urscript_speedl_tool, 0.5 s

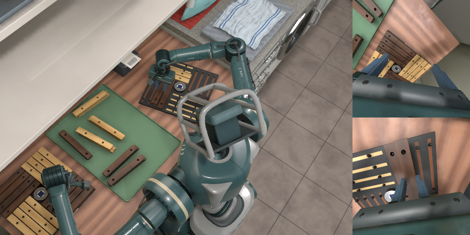R 24 1495 1050, -1 100 0, -94 0 35, 25. L -299 1342 453, 0 100 0, -18 0 -98, 110. Base. Camera 2399, 5 86 51, 100 -6 0

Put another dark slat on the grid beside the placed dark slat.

speedl(in_tool([0.003, 0.001, 0.028, 0.00, 0.00, 0.00]), a=5) # right
rq_move(254) # right
speedl(in_tool([0.000, 0.000, 0.000, 0.00, 0.00, 0.00]), a=5) # left
rq_move(0) # left
set_base([0.000, 0.000, 0.000])
